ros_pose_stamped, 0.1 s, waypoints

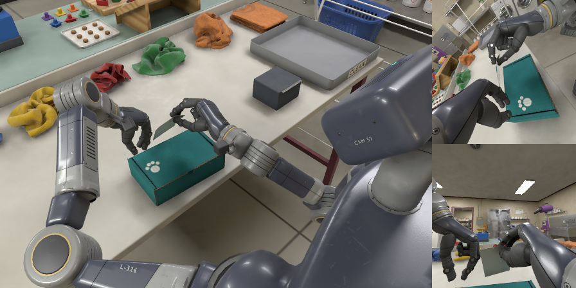R 548 -19 971, 80 42 -42, 59 -43 69, 0, tips 15 47 122, 24 59 125, 6 59 124, -10 43 56, -22 42 51. L 579 85 921, -1 3 -100, -22 97 3, 10, tips 15 -34 125, 23 -59 125, 6 -59 125, -10 -40 66, -22 -39 60. Base. Camera -29 382 1555, 53 -49 -69, -68 -73 0
right_pose: {position: {x: 0.5476, y: -0.0189, z: 0.9709}, orientation: {x: 0.661, y: 0.525, z: 0.527, w: 0.101}}
right_gripper: {position: 0.0000}
right_thumb: {thumb_x: 0.0154, thumb_y: 0.0472, thumb_z: 0.1220}
right_index: {index_x: 0.0238, index_y: 0.0586, index_z: 0.1247}
right_middle: {middle_x: 0.0056, middle_y: 0.0592, middle_z: 0.1239}
right_ring: {ring_x: -0.0101, ring_y: 0.0430, ring_z: 0.0558}
right_little: {little_x: -0.0219, little_y: 0.0416, little_z: 0.0509}
left_pose: {position: {x: 0.5786, y: 0.0851, z: 0.9214}, orientation: {x: 0.112, y: -0.994, z: -0.016, w: 0.003}}
left_gripper: {position: 0.0104}
left_thumb: {thumb_x: 0.0154, thumb_y: -0.0339, thumb_z: 0.1247}
left_index: {index_x: 0.0235, index_y: -0.0592, index_z: 0.1254}
left_middle: {middle_x: 0.0062, middle_y: -0.0595, middle_z: 0.1251}
left_ring: {ring_x: -0.0098, ring_y: -0.0400, ring_z: 0.0660}
left_little: {little_x: -0.0217, little_y: -0.0391, little_z: 0.0597}
base: {forward: 0.0000, left: 0.0000, turn_left: 0.000}

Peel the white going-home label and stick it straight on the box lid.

right_pose: {position: {x: 0.5481, y: -0.0188, z: 0.9706}, orientation: {x: 0.660, y: 0.525, z: 0.527, w: 0.101}}
right_thumb: {thumb_x: 0.0164, thumb_y: 0.0504, thumb_z: 0.1209}
right_index: {index_x: 0.0233, index_y: 0.0567, index_z: 0.1247}
right_middle: {middle_x: 0.0064, middle_y: 0.0582, middle_z: 0.1239}
right_ring: {ring_x: -0.0102, ring_y: 0.0433, ring_z: 0.0556}
right_little: {little_x: -0.0215, little_y: 0.0416, little_z: 0.0508}
left_pose: {position: {x: 0.5791, y: 0.0846, z: 0.9215}, orientation: {x: 0.112, y: -0.994, z: -0.017, w: 0.003}}
left_gripper: {position: 0.0115}
left_thumb: {thumb_x: 0.0155, thumb_y: -0.0339, thumb_z: 0.1247}
left_index: {index_x: 0.0236, index_y: -0.0600, index_z: 0.1252}
left_middle: {middle_x: 0.0062, middle_y: -0.0597, middle_z: 0.1252}
left_ring: {ring_x: -0.0098, ring_y: -0.0401, ring_z: 0.0668}
left_little: {little_x: -0.0214, little_y: -0.0384, little_z: 0.0597}
base: {forward: 0.0004, left: -0.0007, turn_left: 0.000}
